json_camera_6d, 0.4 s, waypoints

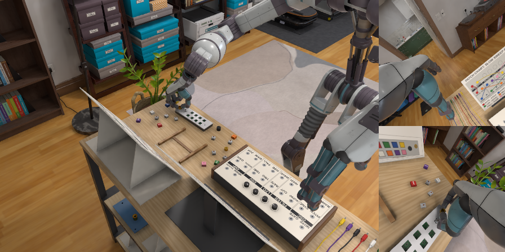R -42 -85 1482, 19 79 59, -89 -12 44, 3, tips 23 41 132, 27 74 137, 9 55 79. L 267 96 574, 1 75 66, 86 -35 38, 119, tips 22 14 152, 30 -130 154, 6 -130 154. Base. Camera 936, -1 -75 -66
{"right": {"position": [-0.042, -0.085, 1.482], "rotation": [-0.417, 0.604, -0.679, -0.889, -0.117, 0.442], "gripper": 0.003, "thumb": [0.023, 0.041, 0.132], "index": [0.027, 0.074, 0.137], "middle": [0.009, 0.055, 0.079]}, "left": {"position": [0.267, 0.096, 0.574], "rotation": [-0.515, -0.562, 0.648, 0.857, -0.346, 0.382], "gripper": 0.119, "thumb": [0.022, 0.014, 0.152], "index": [0.030, -0.130, 0.154], "middle": [0.006, -0.130, 0.154]}, "base": [0.000, 0.000, 0.000]}

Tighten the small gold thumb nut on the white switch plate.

{"right": {"position": [-0.045, -0.084, 1.482], "rotation": [0.329, 0.617, -0.715, -0.924, 0.366, -0.109], "gripper": 0.008, "thumb": [0.024, 0.037, 0.132], "index": [0.027, 0.076, 0.136], "middle": [0.009, 0.055, 0.079]}, "left": {"position": [0.267, 0.095, 0.575], "rotation": [-0.515, -0.561, 0.648, 0.857, -0.346, 0.382], "gripper": 0.119, "thumb": [0.022, 0.014, 0.152], "index": [0.030, -0.130, 0.154], "middle": [0.006, -0.130, 0.154]}, "base": [0.000, 0.000, 0.000]}
